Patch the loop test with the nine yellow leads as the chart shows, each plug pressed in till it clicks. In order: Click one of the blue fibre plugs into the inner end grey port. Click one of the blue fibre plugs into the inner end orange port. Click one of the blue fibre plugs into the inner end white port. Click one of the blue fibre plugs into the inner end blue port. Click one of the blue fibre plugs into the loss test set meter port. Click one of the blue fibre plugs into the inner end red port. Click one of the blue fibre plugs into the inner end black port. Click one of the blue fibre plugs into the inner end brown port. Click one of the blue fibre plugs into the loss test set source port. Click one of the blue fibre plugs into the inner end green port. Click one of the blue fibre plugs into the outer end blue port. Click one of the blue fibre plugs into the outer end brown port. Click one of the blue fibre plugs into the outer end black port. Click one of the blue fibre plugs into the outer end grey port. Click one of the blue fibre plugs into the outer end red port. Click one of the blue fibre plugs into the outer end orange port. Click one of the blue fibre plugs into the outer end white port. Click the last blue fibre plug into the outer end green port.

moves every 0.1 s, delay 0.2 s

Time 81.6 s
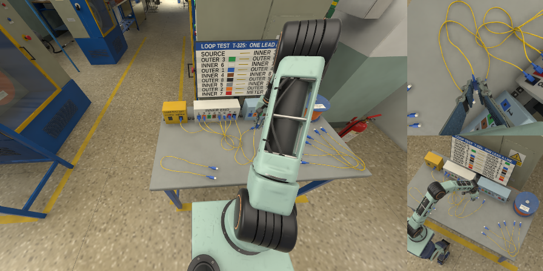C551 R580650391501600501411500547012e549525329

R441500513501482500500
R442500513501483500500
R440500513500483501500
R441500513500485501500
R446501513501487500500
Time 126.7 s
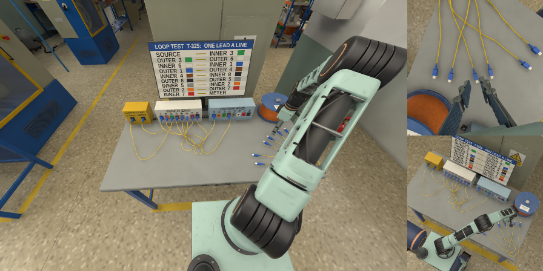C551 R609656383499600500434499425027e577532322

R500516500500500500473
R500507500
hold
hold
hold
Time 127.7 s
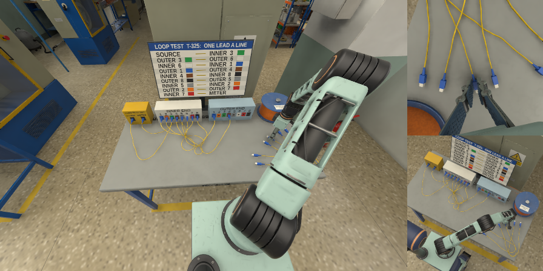C551 R609668382500600500434500425012e579538325

R492462508500510500500
R483460516500519501500
R472470527500526501500
R464486535500530500500
R460497540500532500500
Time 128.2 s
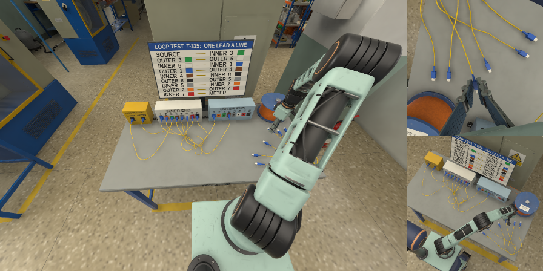C551 R604651387500600501420500439012e574530323

R459500541501531500500
R464502536502525500500
R469504532501518500500
R480511525501510500500
R490517519
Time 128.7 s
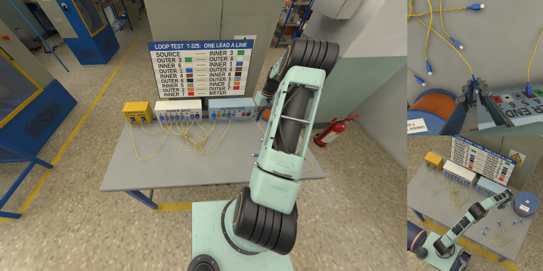C551 R583650407500600502401500488012e559535334

R497514513501500501500
R499507510
hold
R500500502
hold
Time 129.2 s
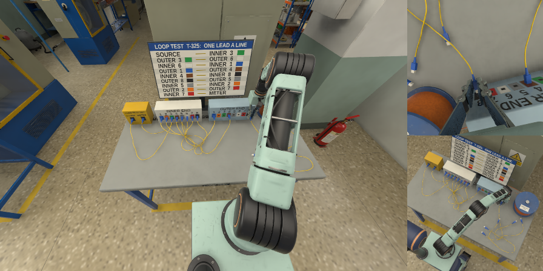C551 R579655416500600502400500493012e556544341

R500500500
hold
hold
hold
hold
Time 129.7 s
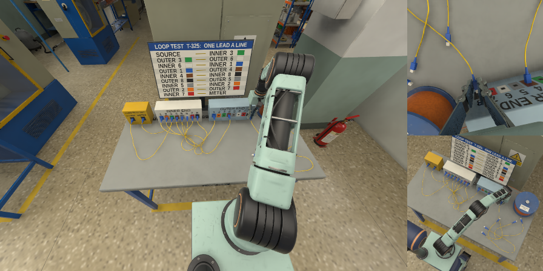C551 R579655416500600502400500493012e556544341

hold
R500500502
R499500504
R499501505
R499501505
R499500506
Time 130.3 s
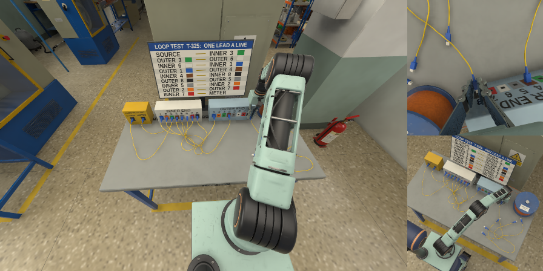C551 R579655417500600502400500493012e556544341

R499500506
R500500508
R500500509
R499501510
R499501511
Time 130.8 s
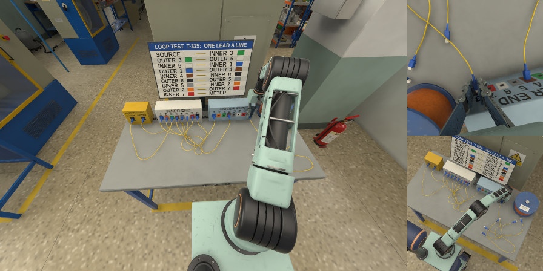C551 R579655419500600502400500493012e556547343

hold
R500501506
R500501502
R500501500
hold
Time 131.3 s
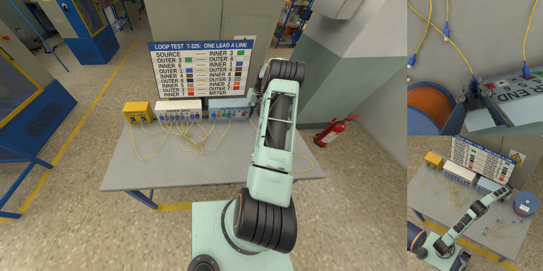C551 R579655421500600501400500493012e556549344

R500500500
hold
hold
R500500500500501500510
R500500499500501500509
R500501499500500500500
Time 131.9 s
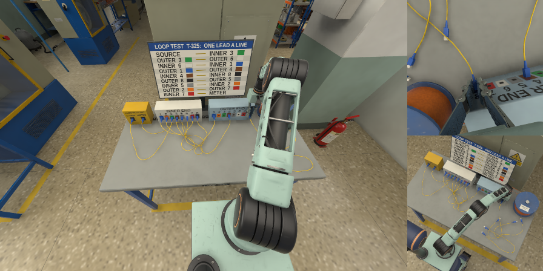C551 R579655420500600502400500493012e556548343

R500500500
hold
hold
R504489488500498500506
R509479473500494500500
R517482457500484500500
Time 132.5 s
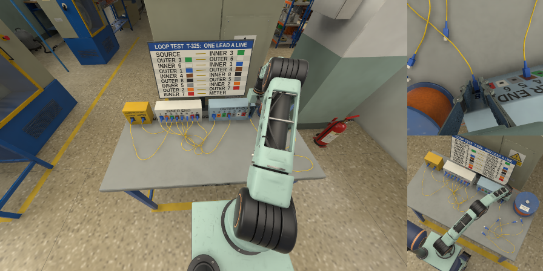C551 R579655420500600502400500494021e556548343

R523493446499473500500
R526499441498466499500
R526499441498464499500
R522499448499468500500
R519500456499474500500
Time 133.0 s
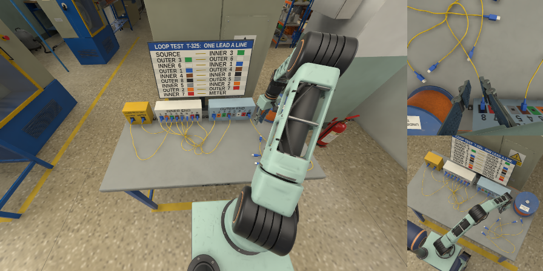C552 R588649396500600502409501458027e562529328

R515500465498481500500
R511500475498488500500
R506501486499494500500
hold
hold
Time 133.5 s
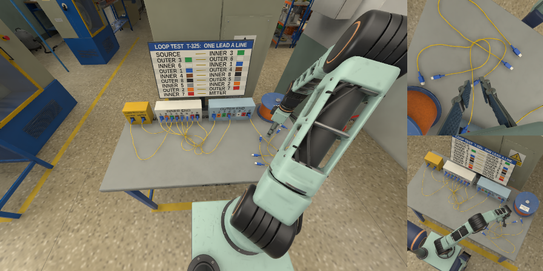C551 R598649374500600500436500423027e570521315

hold
hold
R497500507500522500500
R494500514500545500500
R492500517500553500500
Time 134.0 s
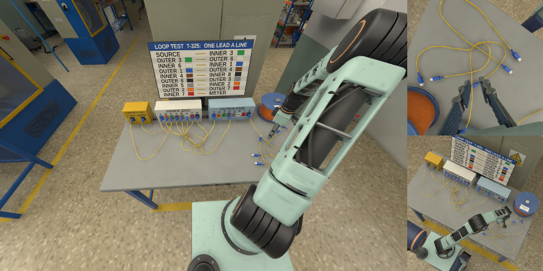C551 R598649373500600500437500422027e570521314

R493500515500552500500
R494500515500553500500
R494500515500548500500
R496500509500529500500
hold
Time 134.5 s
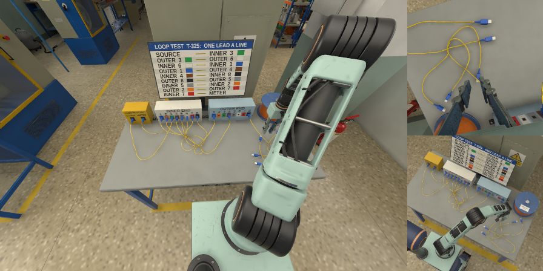C551 R595649381500600500400500503027e561523323

hold
hold
hold
R497515493500501500491
R494529487500503500500
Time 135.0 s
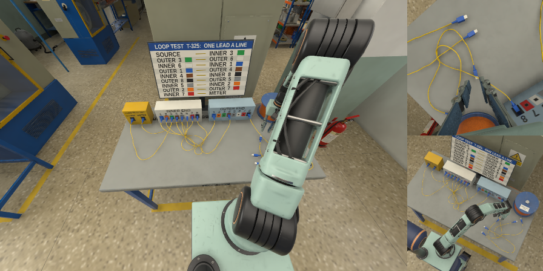C551 R594649383500600500404500529027e559524325

R495535489500503500500
R497533494500502500500
R499526497
R500517500
R500508501
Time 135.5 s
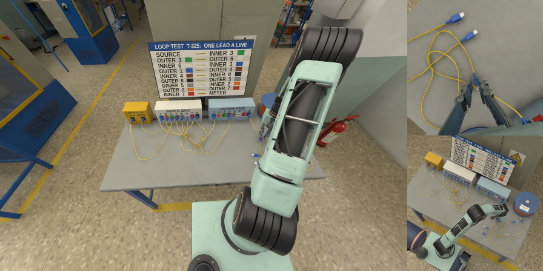C551 R592663379500600500405500532018e560529329

hold
R500500499
hold
hold
hold
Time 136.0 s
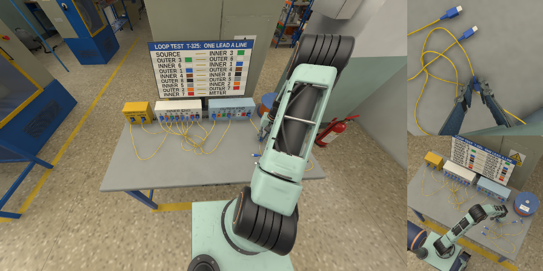C551 R592667379500600500405500532018e561531331

R500500500500500500482
hold
hold
hold
hold
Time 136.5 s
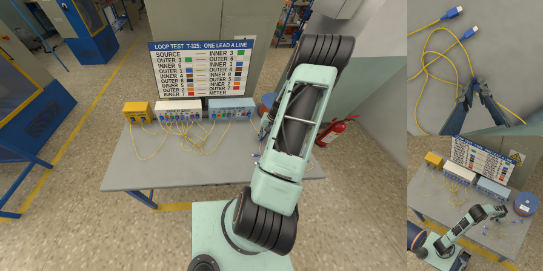C551 R592667379500600500405500532013e561531330

hold
R495498488
R492493477
R492473482500499500500
R493457497500496500500
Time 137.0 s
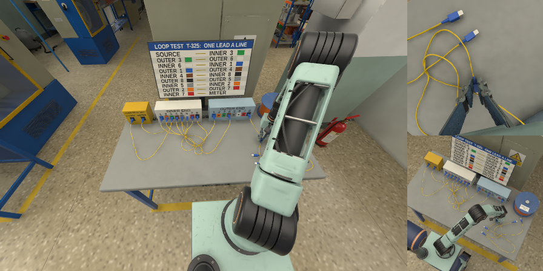C552 R590667375500600500405500532012e561530329

R482459515499492500500
R469472530500489500500
R461487539500487500500
R459496541500485500500
R458500542501485500500
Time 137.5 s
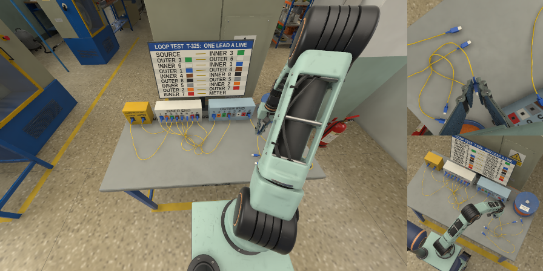C551 R580650381501600501402500520012e554520322

R458501542501486500500
R461501539501488501500
R467503534501491501500
R479510526
R487516520501499500500
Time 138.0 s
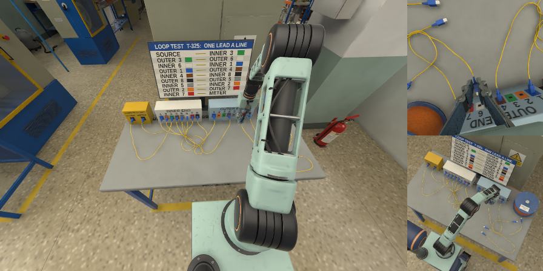C552 R559650403500600501400500495012e545528332

R495514515
R499507511
R500502506
R500501502501500500500
hold
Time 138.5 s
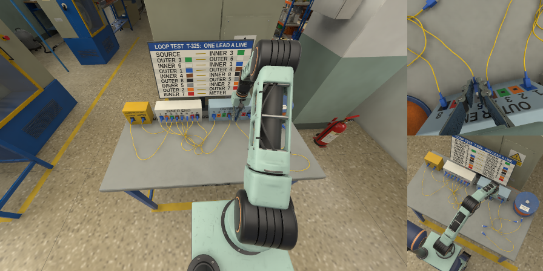C551 R554655412500600501400500492012e543536339

hold
hold
hold
R500499502
R500499504
R500500505
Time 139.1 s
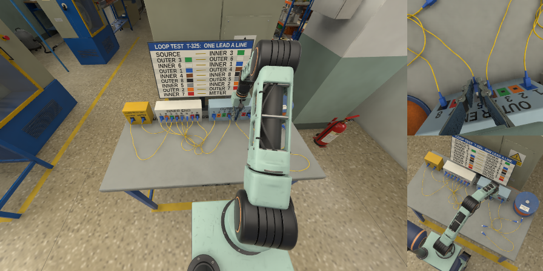C551 R554655412500600502400500492012e543536339

R500500506
R500500505
R500500505
R500500506
R500500507
